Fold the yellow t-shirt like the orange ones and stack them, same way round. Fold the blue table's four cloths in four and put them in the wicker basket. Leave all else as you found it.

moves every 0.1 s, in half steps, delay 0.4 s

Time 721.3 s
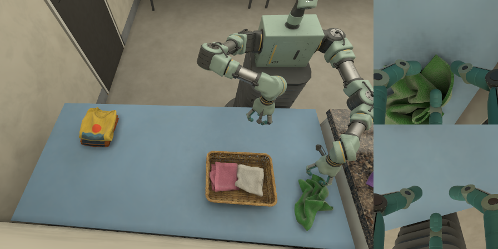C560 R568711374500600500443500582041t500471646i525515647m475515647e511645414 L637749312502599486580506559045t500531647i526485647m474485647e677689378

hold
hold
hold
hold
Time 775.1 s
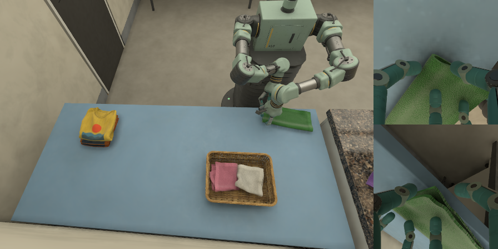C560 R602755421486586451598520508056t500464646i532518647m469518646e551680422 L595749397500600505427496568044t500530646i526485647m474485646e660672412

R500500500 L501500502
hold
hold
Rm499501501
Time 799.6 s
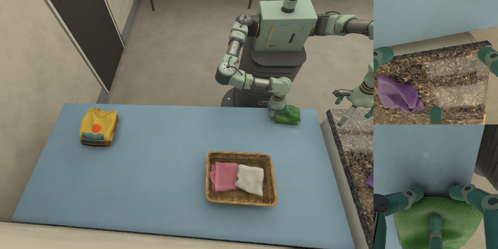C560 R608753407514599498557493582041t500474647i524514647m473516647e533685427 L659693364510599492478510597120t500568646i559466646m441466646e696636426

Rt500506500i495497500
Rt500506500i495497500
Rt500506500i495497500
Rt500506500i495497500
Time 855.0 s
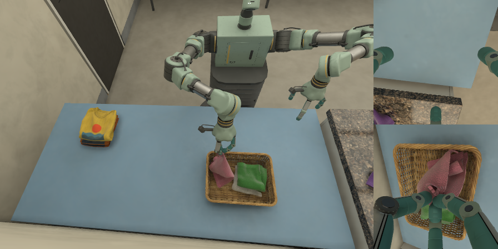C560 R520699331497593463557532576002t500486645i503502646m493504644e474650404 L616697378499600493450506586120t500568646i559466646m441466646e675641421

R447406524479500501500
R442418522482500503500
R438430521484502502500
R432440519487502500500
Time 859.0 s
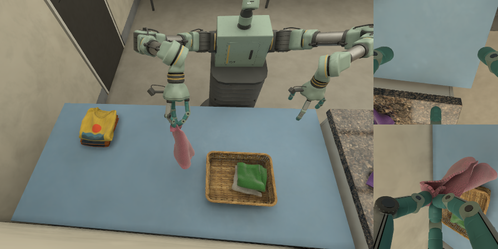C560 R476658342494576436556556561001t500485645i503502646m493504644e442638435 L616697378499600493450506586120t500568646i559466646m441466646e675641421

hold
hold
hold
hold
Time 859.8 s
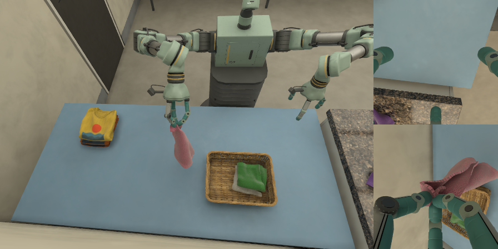C560 R476658342494576436556556561001t500485645i503502646m493504644e442638435 L616697378499600493450506586120t500568646i559466646m441466646e675641421

hold
hold
hold
hold
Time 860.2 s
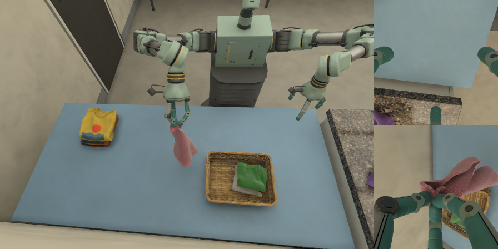C560 R476658342494576436556556561001t500485645i503502646m493504644e442638435 L616697378499600493450506587120t500568646i559466646m441466646e675641421

hold
hold
hold
hold
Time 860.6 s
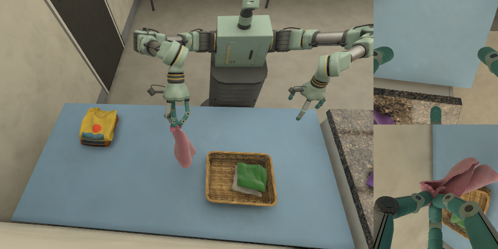C560 R476658342494576436556556561001t500485645i503502646m493504644e442638435 L616697378499600493450506586120t500568646i559466646m441466646e675641421

hold
hold
hold
hold
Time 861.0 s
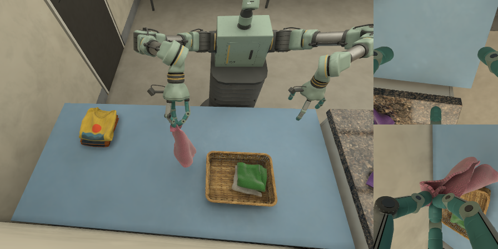C560 R476658342494576436556556561001t500485645i503502646m493504644e442638435 L616697378499600493450506586120t500568646i559466646m441466646e675641421

hold
hold
hold
hold
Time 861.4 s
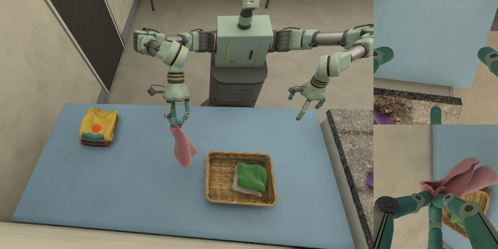C560 R476658342494576436556556561001t500485645i503502646m493504644e442638435 L616697378499600493450506586120t500568646i559466646m441466646e675641421

hold
hold
hold
hold
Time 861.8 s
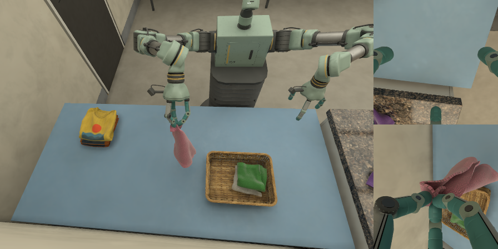C560 R476658342494576436556556561001t500485645i503502646m493504644e442638435 L616697378499600493450506586120t500568646i559466646m441466646e675641421

hold
hold
hold
hold
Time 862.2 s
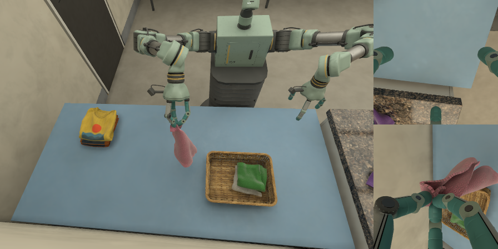C560 R476658342494576436556556561001t500485645i503502646m493504644e442638435 L616697378499600493450506586120t500568646i559466646m441466646e675641421

hold
hold
hold
hold
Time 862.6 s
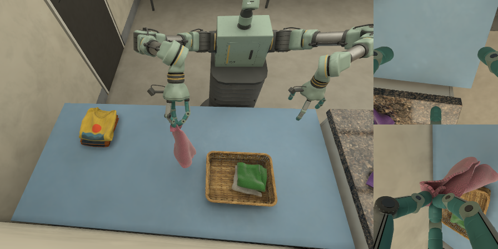C560 R476658342494576436556556561001t500485645i503502646m493504644e442638435 L616697378499600493450506586120t500568646i559466646m441466646e675641421

hold
hold
hold
hold
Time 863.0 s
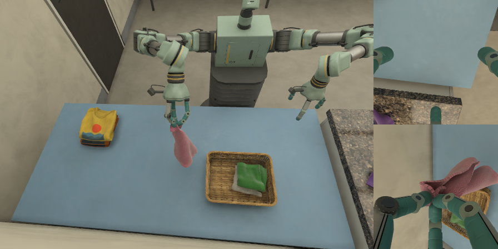C560 R476658342494576436556556561001t500485645i503502646m493504644e442638435 L616697378499600493450506586120t500568646i559466646m441466646e675641421

hold
hold
hold
hold
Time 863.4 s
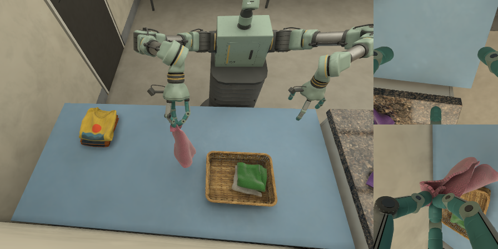C560 R476658342494576436556556561001t500485645i503502646m493504644e442638435 L616697378499600493450506586120t500568646i559466646m441466646e675641421

hold
hold
R502496506501496502500
R505496507500492506500
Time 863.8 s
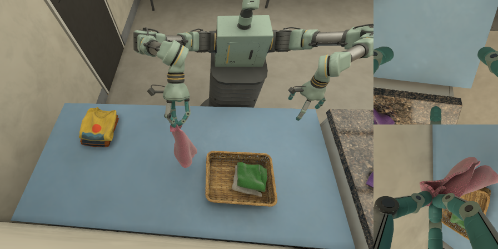C560 R476658342494576436556556561001t500485645i503502646m493504644e442638435 L616697378499600493450506586120t500568646i559466646m441466646e675641421

R508496510502486510500
R509496512503482514500
R511496513504480516500
R511496513502478516500
R511498513503476518500
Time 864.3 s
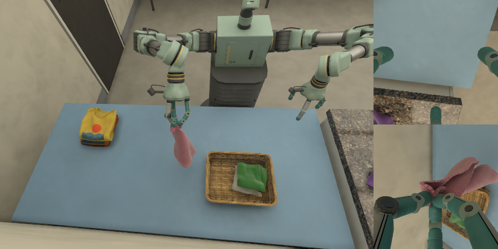C560 R476658342494576436554557562001t500485645i503502646m493504644e442638435 L616697378499600493450506586120t500568646i559466646m441466646e675641421

R511498513503474518500
R512498515503472520500
R514496514504472522500
R515496516504470522500
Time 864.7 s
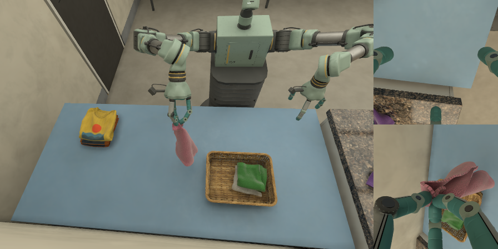C560 R477658344495577437543559568001t500485645i503502646m492503644e442637435 L616697378499600493450506586120t500568646i559466646m441466646e675641421

R516496515505468524500
R517496517505468524500
R517496517505466526500
R518498519504464526500
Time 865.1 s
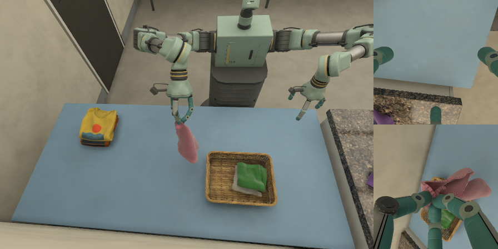C560 R479658346496578437526562574001t500486645i503502646m492503644e442636436 L616697378499600493450506586120t500568646i559466646m441466646e675641421

R516498520504464528500
R518498519504462528500
R518496519506462528500
R518496519506460528500
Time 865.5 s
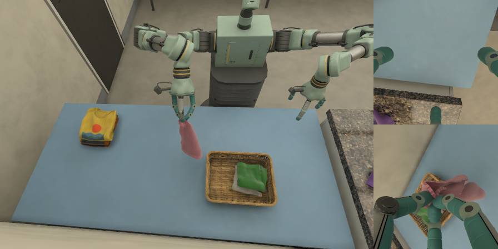C560 R482658348496579439504561579001t500486645i502502646m492503644e443634437 L616697378499600493450506586120t500568646i559466646m441466646e675641421

R518498521507460529500
R518498521505460530500
R520498520505460530500
R520496520505460530500
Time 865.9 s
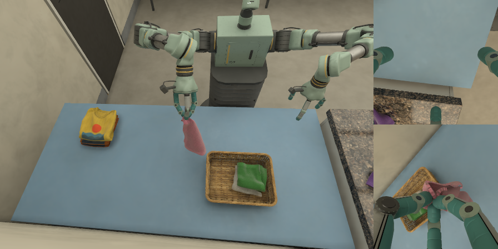C560 R485658350496580440478558579002t500486645i502503646m491502644e444633437 L616697378499600493450506586120t500568646i559466646m441466646e675641421

R520496520505458530500
R518496521506458532500
R519496523506458532500m533485470
R519496523505456530500
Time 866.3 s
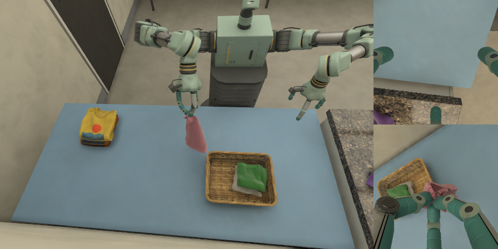C560 R488658353496581442453550573002t500486645i501503646m491502644e445631438 L616697378499600493450506586120t500568646i559466646m441466646e675641421

R519498523504454528500
R518498521504454526500
R518498521503454525500
R518498521503454525500
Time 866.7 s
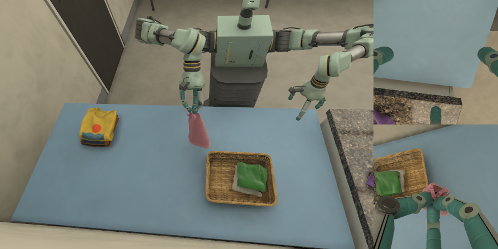C560 R491658356495582444430537561002t500487645i500504645m490501644e447628439 L616697378499600493450506586120t500568646i559466646m441466646e675641421

R518498521503454525500
R518498521503454525500
R516498520504456522500
R517498522504456522500
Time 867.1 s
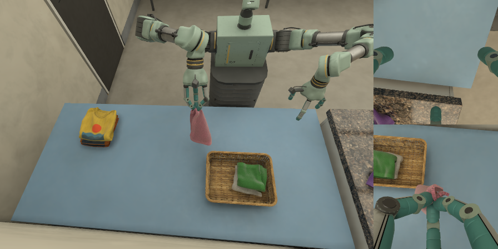C560 R494658359496583444414525544002t500487645i500504645m490501644e447627440 L616697378499600493450506586120t500568646i559466646m441466646e675641421

R516498520504456522500
R516498520502458523500
R518498519502458523500
R518500519501460521500
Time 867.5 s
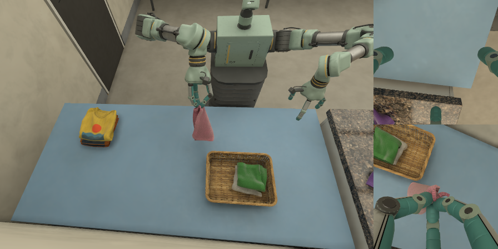C560 R497658362499584445402511518002t500487645i499505645m490501644e447626441 L616697378499600493450506586120t500568646i559466646m441466646e675641421

R515498518501460521500
R515500518503462520500
R513498518503462520500
R513500517503464518500e509490501
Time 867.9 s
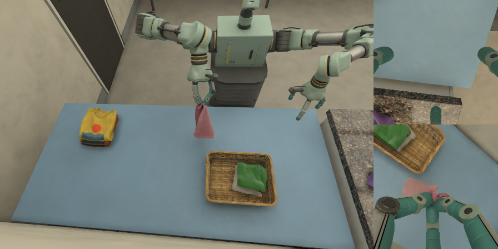C560 R500658365501585447400498495003t500487645i498505645m489501644e448625441 L616697378499600493450506586120t500568646i559466646m441466646e675641421

R513500517503466518500
R512500515502468516500
R512498515502470516500i471477465
R511498513501472515500
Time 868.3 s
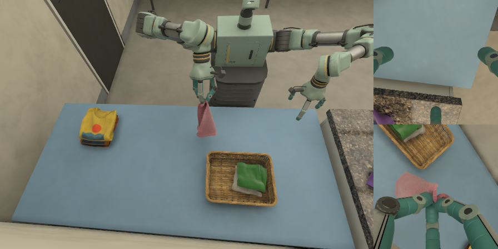C560 R502659367503586449405487473003t500487645i498505645m489500644e448624442 L616697378499600493450506586120t500568646i559466646m441466646e675641421

R511498513501474515500
R511498513501474515500
R509498512500476513500
R507498512502478510500
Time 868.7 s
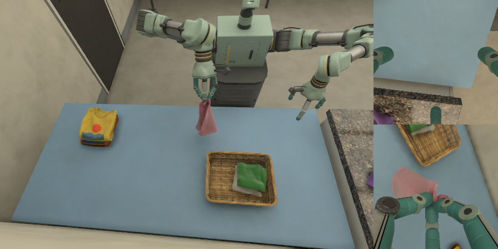C560 R504659369504587451413479456003t500487645i497505644m489500644e449623443 L616697378499600493450506586120t500568646i559466646m441466646e675641421

R506498511501482508500
R503498507500488506500
hold
hold
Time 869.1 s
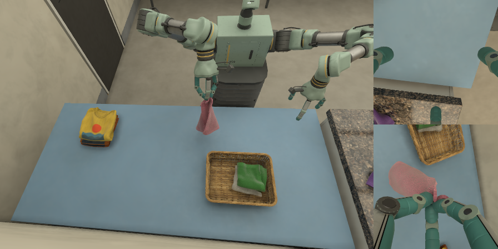C560 R506659371504587452421473445004t500487645i497505644m489500644e450622443 L616697378499600493450506587120t500568646i559466646m441466646e675641421

hold
hold
hold
hold
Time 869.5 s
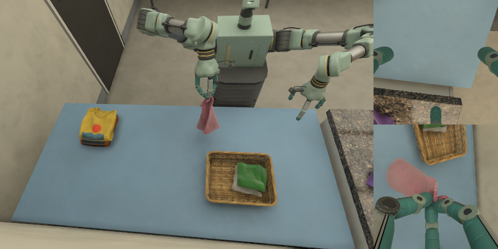C560 R507659372504588452428470438004t500487645i497505644m489499644e450622443 L616697378499600493450506586120t500568646i559466646m441466646e675641421

hold
hold
hold
R496514506504500494500
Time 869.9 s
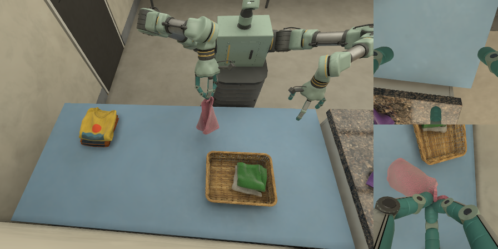C560 R507659372504588452428470438004t500487645i497505644m489499644e450622443 L616697378499600493450506586120t500568646i559466646m441466646e675641421

R489532506508502488500
R479552508513502482500
R471562509514504480500
R462570508514506480500
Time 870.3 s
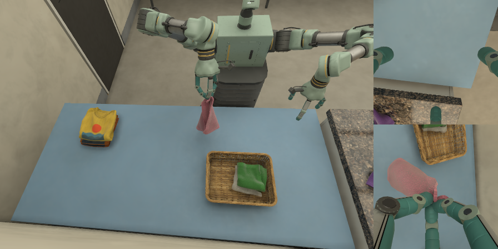C560 R507659372504588452428470438004t500487645i497505644m489499644e450622443 L616697378499600493450506586120t500568646i559466646m441466646e675641421

R453574507514510480500
R443580507516512481500
R431584504516512481500
R420588502518514480500
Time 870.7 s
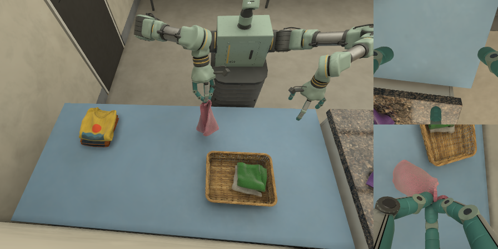C560 R504667373511590458425480437004t500487645i497504644m489499644e445627442 L616697378499600493450506587120t500568646i559466646m441466646e675641421

R411592501518514480500
R404594502518516480500
R401596503518516480500
R401598503519516482500e460568530
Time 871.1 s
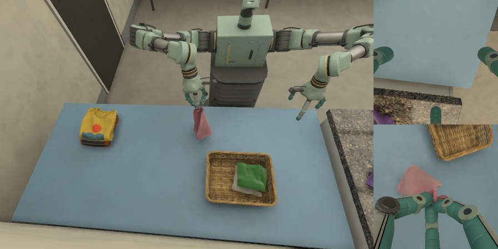C560 R495680374519592465420494441004t500487645i497504644m489499644e437638443 L616697378499600493450506586120t500568646i559466646m441466646e675641421

R400602506520518484500e467562527
R400602506520518486500 L501498502
R398602506520518486500
R396600507520518486500
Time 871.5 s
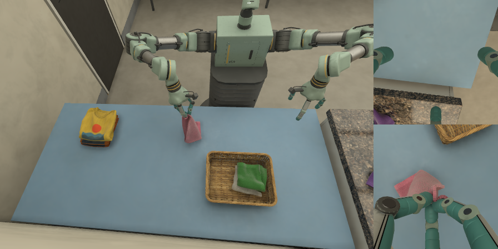C560 R481696374527592472415509448003t500487645i497504644m489499644e427651448 L616697378499600493450506587120t500568646i559466646m441466646e675641421

R396600507520518486500
R394594508520518486500
R394588508519518489500
R394580508518516491500
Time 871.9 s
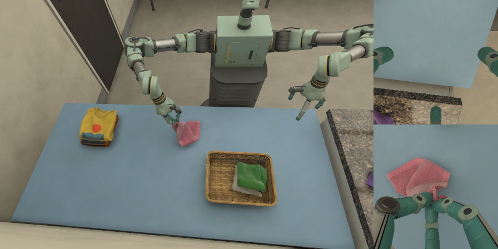C560 R467710375532592479412520456003t500487645i497504644m489499644e422661453 L616697378499600493450506586120t500568646i559466646m441466646e675641421

R397572509516516496500
R398564508515514499500
R400558508513514501500
R405552508513514501500e515512460
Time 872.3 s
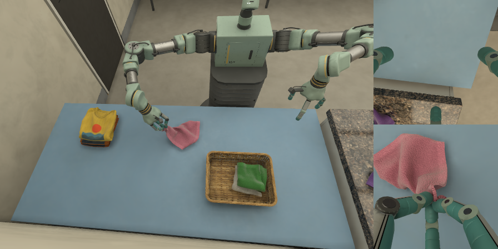C560 R448728376538591487411533469003t500487645i497504644m489499644e420668454 L616697378499600493450506586120t500568646i559466646m441466646e675641421

R408548507513512501500e520514452
R415540506511512502500
R423534505510510503500
R432528506508508504500
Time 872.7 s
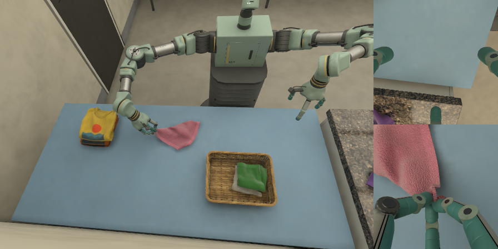C560 R431739377539592491409537479003t500487645i497504644m489500644e420673452 L616697378499600493450506587120t500568646i559466646m441466646e675641421

R443522507508508504500
R463514505
hold
hold
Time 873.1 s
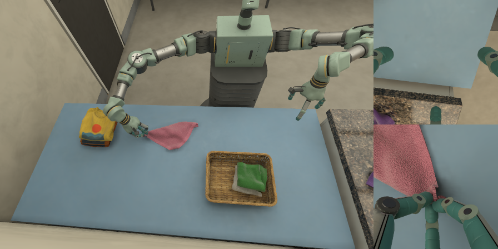C560 R417746378538592495408537488003t500487645i497504644m489500644e423675445 L616697378499600493450506586120t500568646i559466646m441466646e675641421

R501496502
hold
hold
hold
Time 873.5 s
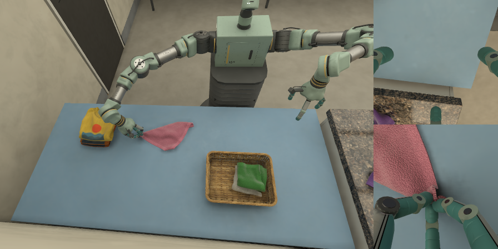C560 R411749379537593497407537491003t500487645i497504644m489500644e426678440 L616697378499600493450506587120t500568646i559466646m441466646e675641421

hold
R503496503
R505496502 B500499500
R507496502 B499498500
R509498501 B499497500
R511498500 B499496500
R513496500 B499496500
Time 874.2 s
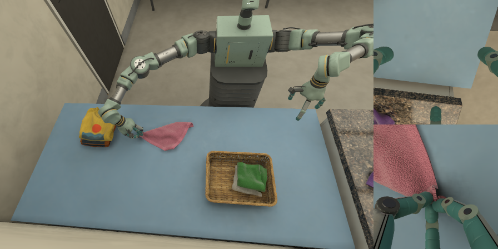C560 R411749378537593497407536491003t500487645i497504644m489500644e426678439 L616697378499600493450506586120t500568646i559466646m441466646e675641421

R514496497 B499495500
R515496499 B499495500
R516496498 B499494500
R518498497 B498493500
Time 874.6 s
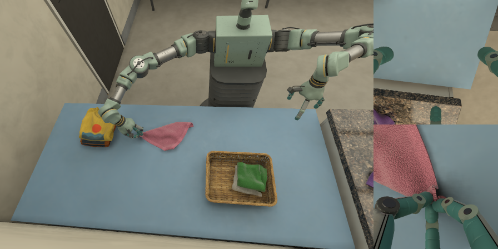C560 R411749379537593497407536491003t500487645i497504644m489500644e425678440 L615697379499600493450506587120t500568646i559466646m441466646e674641422

R520496497 B498492500
R522496496 B498492500
R522496496 B498492500
R526496495 B497491500
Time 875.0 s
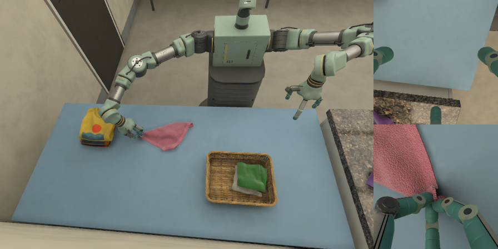C560 R411749378537593497407536491003t500487645i497504644m489500644e422678441 L612697379499600493450506586120t500568646i559466646m441466646e672641422

R528496494 B497490500
R528496494 B497489500
R528496494 B498489500
R531498493 B497489500
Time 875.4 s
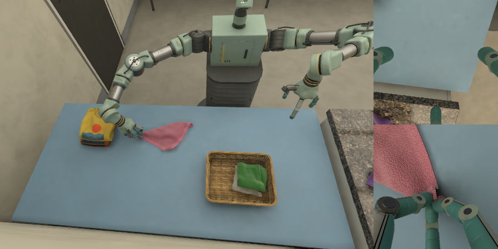C560 R411749379537593497407536491003t500487645i497504644m489500644e419677443 L609697380499600493450506586120t500568646i559466646m441466646e669641423

R533498492 B497488500
R535498491 B497487500
R534496494 B497487500
R535498491 B496487499
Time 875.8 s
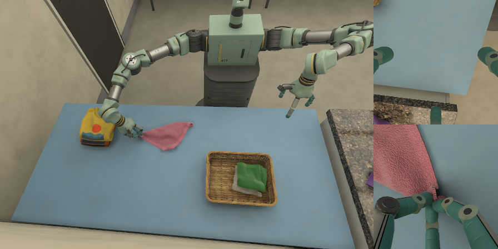C560 R410749379537593497407536491003t500487645i497504644m489500644e415677445 L605697382499600493450506586120t500568646i559466646m441466646e665641425

R537496490 B496486499
R539494490 B496485500
R541496489 B497485500
R541498489 B496485500
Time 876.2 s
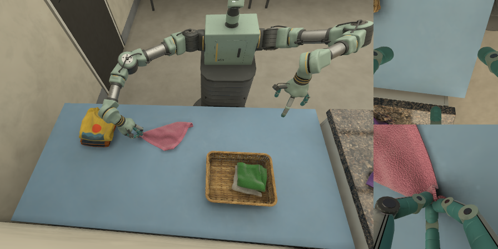C560 R411749379537593497407536491003t500487645i497504644m489500644e410676446 L600697383499600493450506586120t500568646i559466646m441466646e660641426

R541498489 B496484500
R543496488 B496484500
R543496490 B496483500
R544496488 B496483500
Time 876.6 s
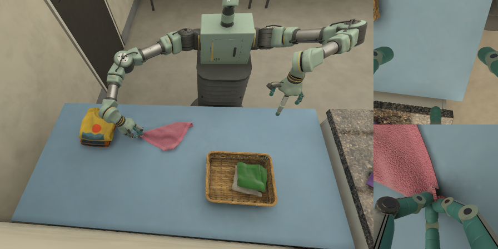C560 R411749379537593497407536491003t500487645i497504644m489500644e405676448 L594697386499600493450506587120t500568646i559466646m441466646e655641428

R546496487 B496483500
R544496488 B496483500
R546498487 B495483500
R547498489 B495482500
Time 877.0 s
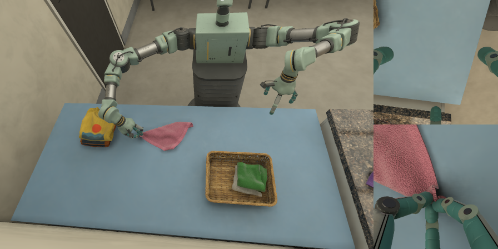C560 R411749379537593497407536491003t500487645i497504644m489500644e399676449 L588697388499600493450506587120t500568646i559466646m441466646e648641430

R547498489 B495482500
R546496487 B496481500
R548496486 B495482500
R548496484 B495482499
